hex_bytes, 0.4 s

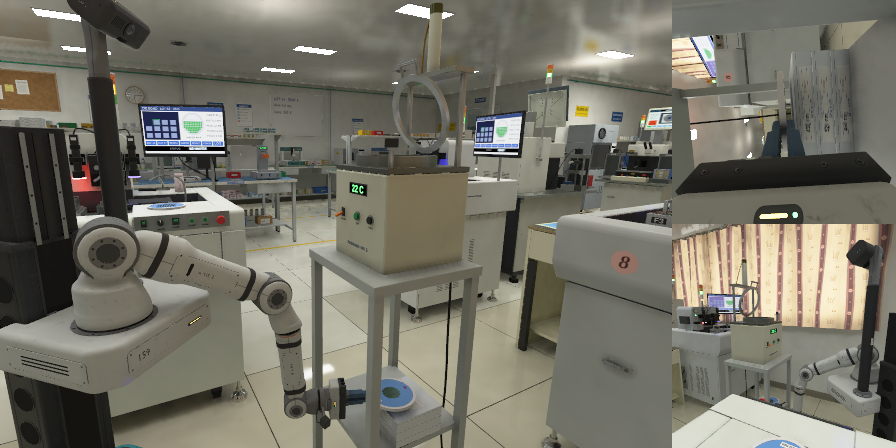R 104 758 1007, 99 1 15, -1 100 -1, 8. Camera 868, 0 21 98, 100 -1 0

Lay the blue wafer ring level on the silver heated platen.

7D675B797800800800FEE
